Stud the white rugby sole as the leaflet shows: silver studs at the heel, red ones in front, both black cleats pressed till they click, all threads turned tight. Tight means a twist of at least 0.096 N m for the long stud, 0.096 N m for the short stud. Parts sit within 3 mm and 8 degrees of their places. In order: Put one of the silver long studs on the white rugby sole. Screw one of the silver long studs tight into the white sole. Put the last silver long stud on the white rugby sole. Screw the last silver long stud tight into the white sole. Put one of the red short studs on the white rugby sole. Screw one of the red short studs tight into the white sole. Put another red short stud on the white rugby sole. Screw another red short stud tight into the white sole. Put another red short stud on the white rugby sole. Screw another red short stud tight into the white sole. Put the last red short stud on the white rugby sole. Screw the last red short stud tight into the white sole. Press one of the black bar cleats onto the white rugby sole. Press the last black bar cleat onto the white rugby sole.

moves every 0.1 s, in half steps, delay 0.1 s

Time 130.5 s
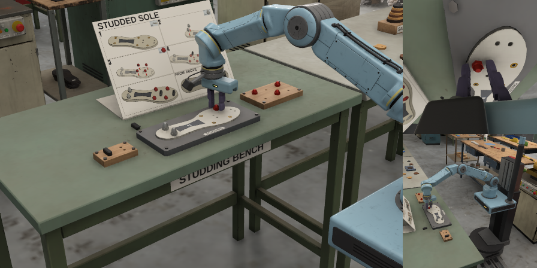C527 R506678639500600500585500447026e564602587

R499500490500390500500e513496511
R501500488500390500500e515494511
R505500487502388500500e519492512
R505500489502390500500
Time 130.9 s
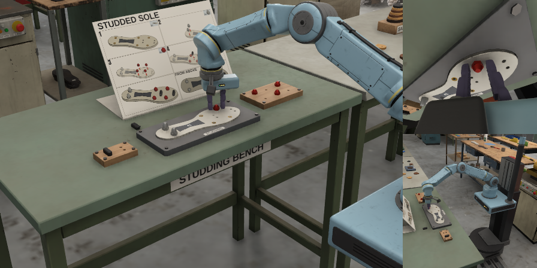C527 R506678636500600499596500529026e567601589

R507500493500392500500
R510498495500394500500
R512500497500394500500
R512500497500394500500
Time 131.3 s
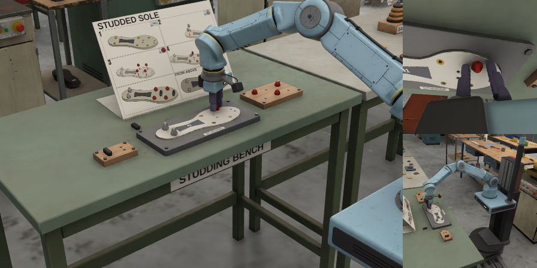C527 R508678634500600500534500594026e573600593

R510502499500396500500
R510498501500398500500
R510500503500398500500
R509500507500398500500e520508518
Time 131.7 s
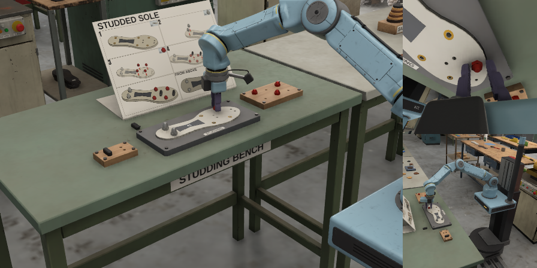C527 R510678634500600500456500590026e577600595

R505500510500414500500e514512517
R499500508500438500474e505512510
R496502504500464500500
R498500502500486500500
